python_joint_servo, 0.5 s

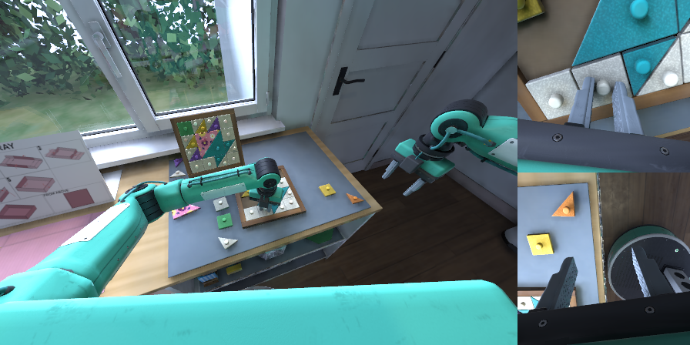R joints 97 84 -92 123 -87 94 106, 432 -431 993, -1 0 -100, -92 -40 1, 60. L joints 57 13 -78 101 59 -99 68, 472 -43 802, 0 0 -100, -26 -97 0, 20. Torso joints 614. Base. Head -2 49. Camera 133 -5 1402, 66 -2 -75, -4 -100 0
right.servo_j([1.694, 1.469, -1.614, 2.149, -1.518, 1.635, 1.842])
right.gripper.move(0.060)
left.servo_j([1.000, 0.224, -1.364, 1.767, 1.033, -1.727, 1.178])
left.gripper.move(0.020)
torso.move(0.614)
base.move(0.000, 0.000, 0.000)
head.move(-0.038, 0.849)

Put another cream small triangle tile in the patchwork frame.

right.servo_j([1.694, 1.468, -1.615, 2.150, -1.519, 1.633, 1.844])
left.servo_j([1.029, 0.341, -1.377, 1.965, 1.087, -1.750, 1.306])
left.gripper.move(0.028)
torso.move(0.615)
head.move(-0.040, 0.849)
